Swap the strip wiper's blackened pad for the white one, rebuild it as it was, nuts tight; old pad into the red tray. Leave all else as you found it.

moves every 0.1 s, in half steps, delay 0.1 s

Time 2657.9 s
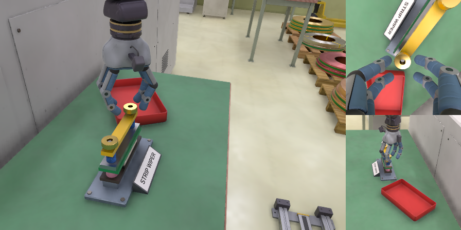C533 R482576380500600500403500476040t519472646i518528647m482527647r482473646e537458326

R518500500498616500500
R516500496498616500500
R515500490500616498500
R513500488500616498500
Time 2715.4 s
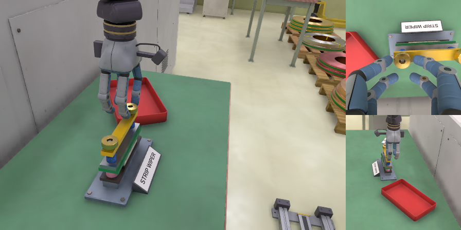C533 R479576378500600500460500408040t519471646i518527647m482523646r482478645e535458325

R514502513498616498500r500496501
R513500511500616500500
R515498506500616500500m500501500
R516500502500616500500
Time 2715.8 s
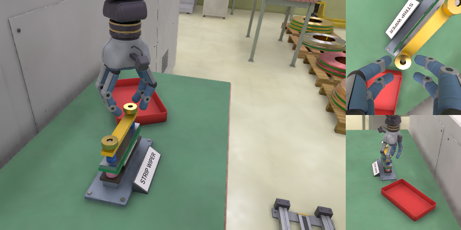C533 R482576380500600500406500466041t519472647i518528647m482527646r482472647e537458326

R518502500498616500500
R518500498498616500500
R515500494498616500500
R515500488500616498500
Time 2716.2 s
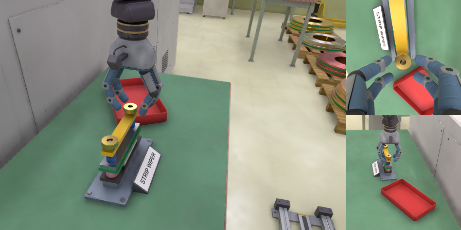C533 R485576380500600500411500545041t519472647i518528647m482528646r482472647e539457325

R513500486500616498500
R508500485500616500500
R504502483498616500500
R502500482498616500500
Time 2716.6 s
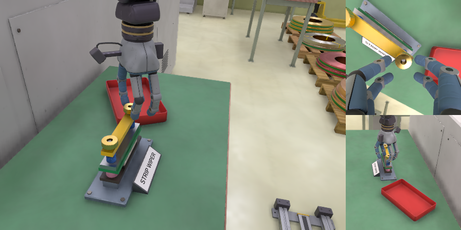C533 R488576377500600501471499596041t519472647i518528647m482528646r482472647e540455323

R500500484498616500500
R496500482500616500500
R492500485500616500500
R488500485498616500500
